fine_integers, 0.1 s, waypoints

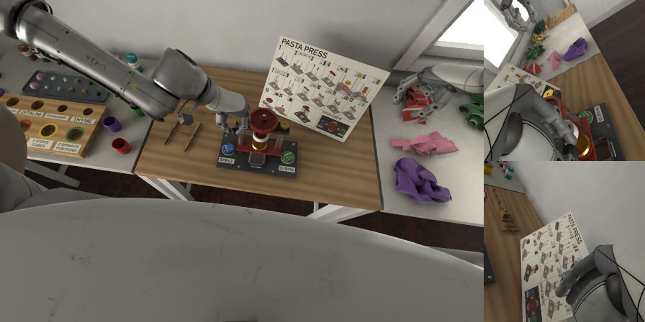R 525 -375 1153, 1 1 -100, 82 58 2, 34, tips 14 26 134, 26 76 135, 6 76 135, -11 43 71. L 437 80 1073, 0 0 -100, -28 96 0, 9, tips 16 -35 134, 25 -61 135, 7 -60 135, -11 -47 60. Base. Head 9 66. Camera 114 8 1581, 40 6 -91, 15 -99 0
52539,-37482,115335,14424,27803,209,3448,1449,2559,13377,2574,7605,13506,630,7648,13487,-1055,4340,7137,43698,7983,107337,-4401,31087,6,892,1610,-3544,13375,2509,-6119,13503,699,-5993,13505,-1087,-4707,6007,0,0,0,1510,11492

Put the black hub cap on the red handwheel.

52534,-37438,115338,14336,27842,217,3429,1435,2570,13376,2524,7661,13530,631,7771,13492,-1054,4333,7137,46251,4673,110294,-4926,31032,-19,0,1710,-5455,12690,2386,-5290,13229,628,-5019,13005,-1086,-4714,6010,7,0,4,1507,11487
